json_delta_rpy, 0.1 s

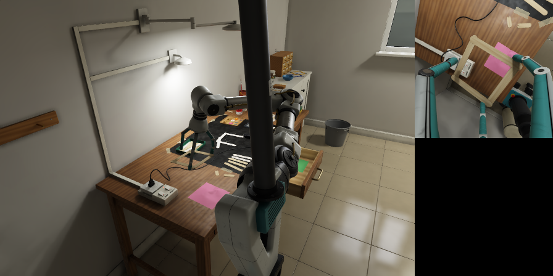R 476 -323 992, 21 0 -98, -97 7 -21, 155, tips 0 -78 201, 76 40 200, -77 41 200. Base. Camera -169 504 1612, 51 -73 -45, -83 -55 -4

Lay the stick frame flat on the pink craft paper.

{"arm": {"position": {"x": -9.4, "y": -9.0, "z": -14.3}, "rotation": {"roll": 0.1, "pitch": 2.5, "yaw": -0.1}, "grip": 0.80}}
